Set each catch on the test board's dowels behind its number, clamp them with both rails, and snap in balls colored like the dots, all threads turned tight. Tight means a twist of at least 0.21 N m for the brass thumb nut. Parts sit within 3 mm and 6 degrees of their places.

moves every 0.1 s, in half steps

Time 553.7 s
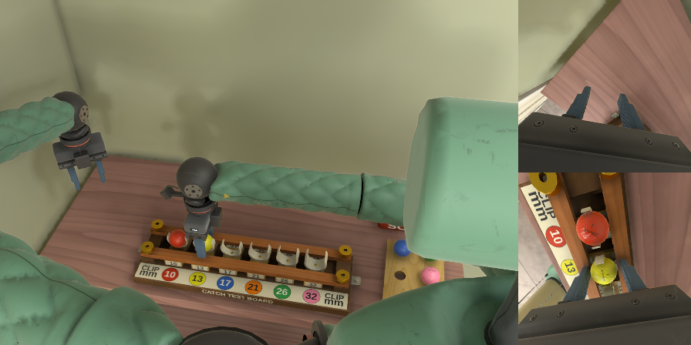C543 R466747453500600500519500598054e592695429 L395727487500600500592500539050e374626368

R503474496
R503456496
R501440497
R511444499
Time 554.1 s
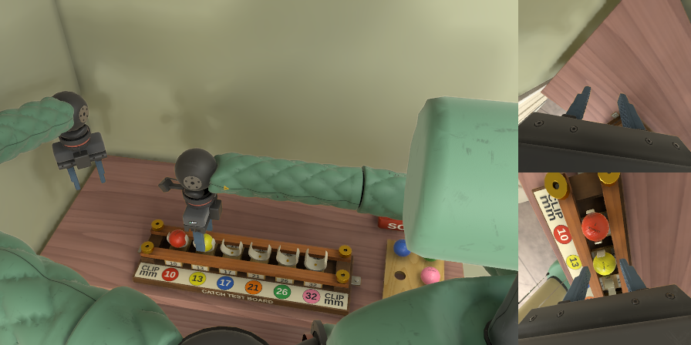C543 R466739453500600500519500598054e592691431 L395727487500600500592500539050e374625368

R526466498
R557488498e538510501
R593496499e572516502
R623498501e601516501
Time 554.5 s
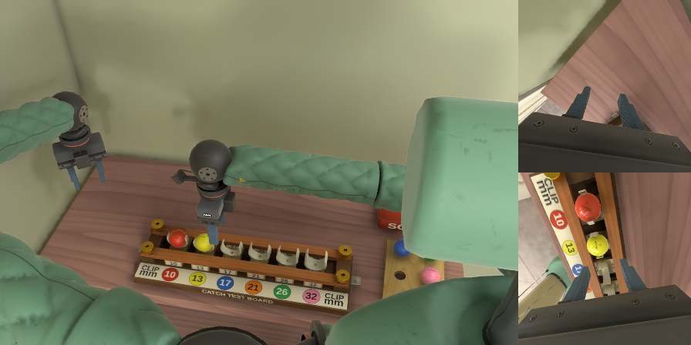C543 R474735453500600500519500598054e603692432 L395727487500600500592499539050e374625368

R634496500
R640496500
R638498499
R637498501499502498503
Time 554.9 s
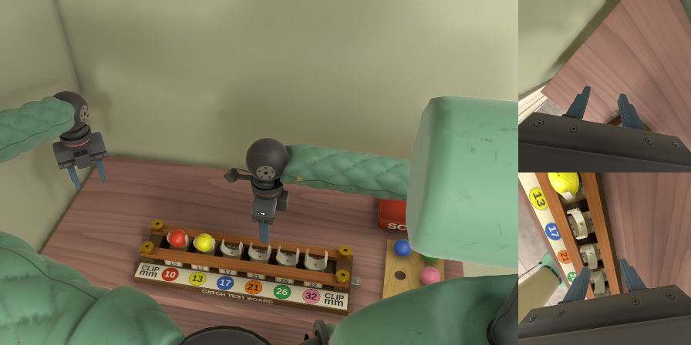C543 R507735453499600500519500598054e631693431 L395727487500600500592500539050e374625368

R637498501e615502476
R636498500
R638500499
R639498500
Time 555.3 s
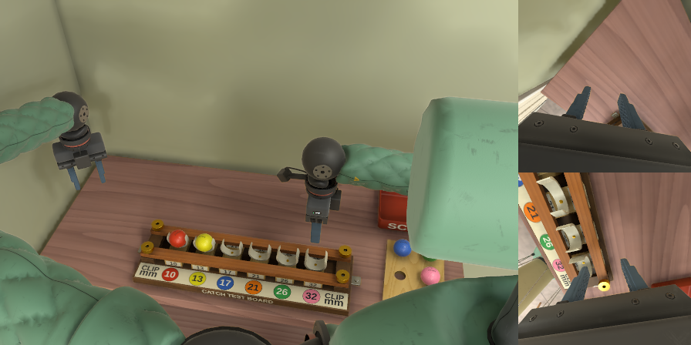C543 R536735453500600500520500598057e658692424 L395727487500600500592499539050e374626368

R641498501
R637502501
R634508500
R629522499
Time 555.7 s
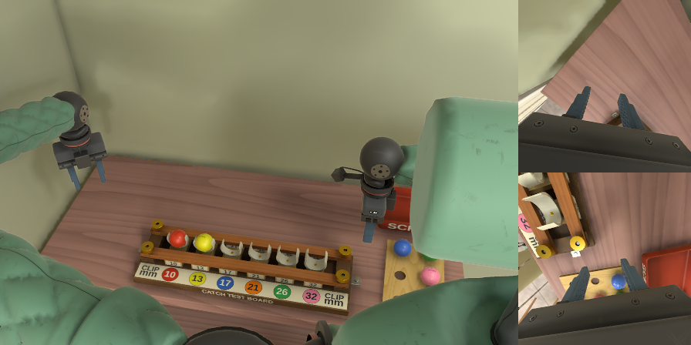C543 R562735454500600500520500598057e685687413 L395727487500600500592500539050e374626368

R618540499
R587544499
R552532501
R524516499
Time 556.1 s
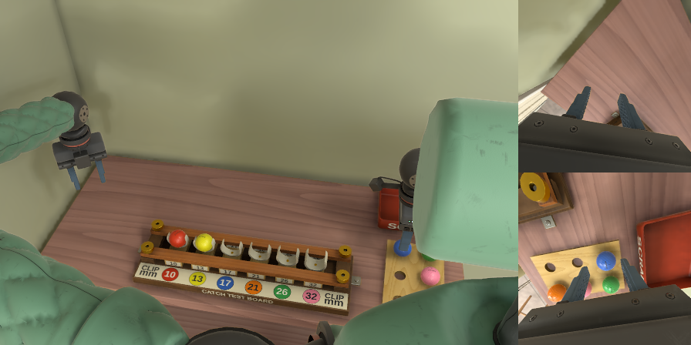C543 R583743454500600500520500598057e699686402 L395727486500600501592500539050e374626368

hold
R502500499
hold
hold
